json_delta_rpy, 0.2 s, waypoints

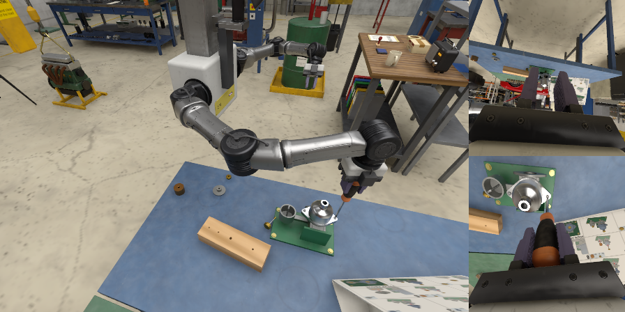R 662 -339 282, 0 0 -100, 93 37 0, 29. L 433 311 257, 9 -57 -82, 99 17 -1, 26. Base. Camera 526 -836 787, -31 65 -69, 91 41 -2

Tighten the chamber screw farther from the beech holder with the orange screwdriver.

{"right": {"position": {"x": 0.2, "y": -0.9, "z": 0.1}, "rotation": {"roll": 0.0, "pitch": 0.0, "yaw": 29.2}, "grip": 0.00}, "left": {"position": {"x": 0.2, "y": 0.1, "z": 0.0}, "rotation": {"roll": -0.1, "pitch": 0.0, "yaw": 0.0}}}
